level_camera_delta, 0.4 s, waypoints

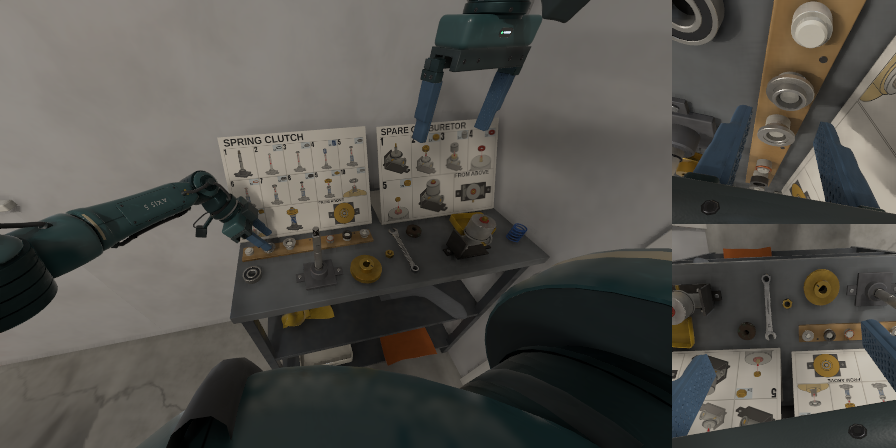R 175 119 342, 0 100 0, -92 0 -38, 110. L -193 451 428, 49 86 10, -20 0 98, 48. Base. Camera 506, 0 68 73, 100 0 0

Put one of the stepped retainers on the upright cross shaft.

R500500500 L499526500500500500500 B500500500
